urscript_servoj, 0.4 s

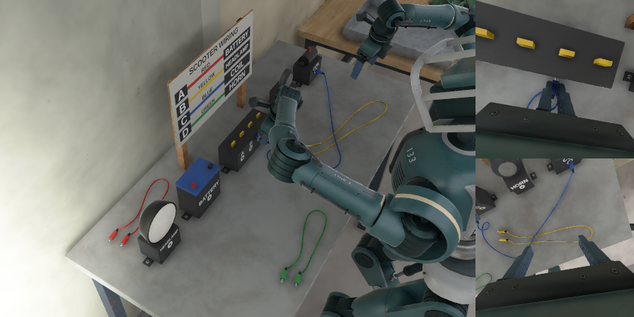R joints 140 70 -111 121 -73 98 -120, 371 -308 220, 21 -4 -98, -19 -98 0, 88. L joints 101 4 -108 74 -91 71 -109, 554 -31 48, 31 0 -95, 0 -100 0, 11. Torso joints 325. Base. Camera 54 941 1133, 36 -58 -73, -85 -52 0
servoj([2.4515, 1.2228, -1.9420, 2.1167, -1.2777, 1.7149, -2.0889]) # right
rq_move(50) # right
servoj([1.7695, 0.0699, -1.8768, 1.2912, -1.5963, 1.2367, -1.9029]) # left
rq_move(228) # left
set_torso([0.325])
set_base([0.000, 0.000, 0.0000])

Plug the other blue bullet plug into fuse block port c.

servoj([2.4487, 1.2210, -1.9436, 2.1128, -1.2792, 1.7129, -2.0915]) # right
servoj([1.7534, 0.0485, -1.8734, 1.2131, -1.5919, 1.2322, -1.9570]) # left
rq_move(254) # left
set_base([0.000, 0.000, 0.0001])
